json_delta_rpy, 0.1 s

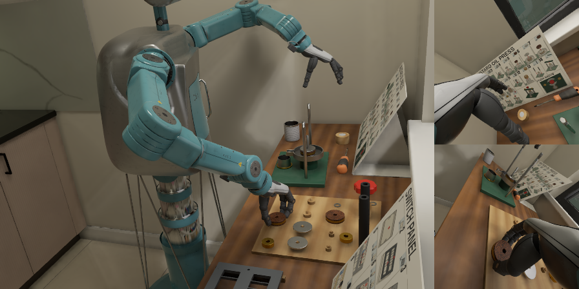R 358 -297 25, 0 0 -100, 73 68 0, 43, tips 15 18 124, 24 76 125, 7 76 125. L 543 166 262, 0 0 -100, -100 -8 0, 96, tips 15 12 123, 24 -105 124, 6 -106 125. Base. Camera 380 -1303 680, -14 91 -39, 99 10 -12

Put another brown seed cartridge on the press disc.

{"right": {"position": {"x": 0.0, "y": -0.1, "z": 3.9}, "grip": 0.29, "index": {"index_x": 0.1, "index_y": -2.3, "index_z": -0.5}}}
